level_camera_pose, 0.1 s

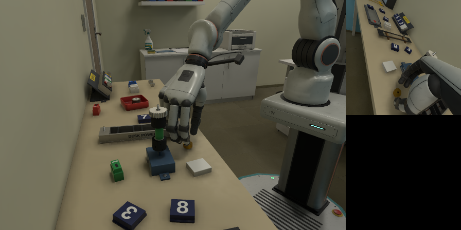R 42 320 596, 0 100 0, -54 0 -84, 41, tips 21 35 177, 33 97 178, 9 98 178, -14 57 94, -31 55 84. Camera 366, 0 40 92, 100 1 0
R510580399500600500446500416041t500500500i500500500m500500500r500500500l500500500

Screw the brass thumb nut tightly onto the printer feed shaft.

R510582399500600500446500416030t500506500i500495500m500494500l501500500
